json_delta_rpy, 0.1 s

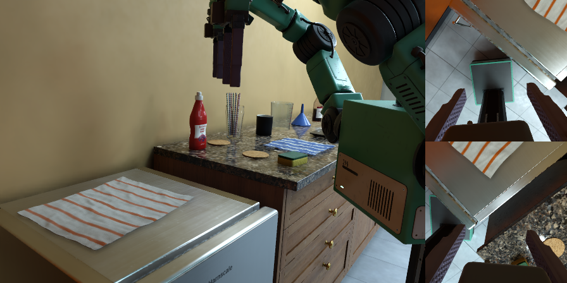R 365 -400 364, 0 0 -100, 0 -100 0, 80. L 384 -70 362, 0 0 -100, 0 -100 0, 80. Camera 498 581 387, -12 -97 -22, -99 12 4

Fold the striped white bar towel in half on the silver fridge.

{"right": {"position": {"x": -1.4, "y": -3.5, "z": -0.2}, "rotation": {"roll": 0.0, "pitch": -0.3, "yaw": -1.0}}}
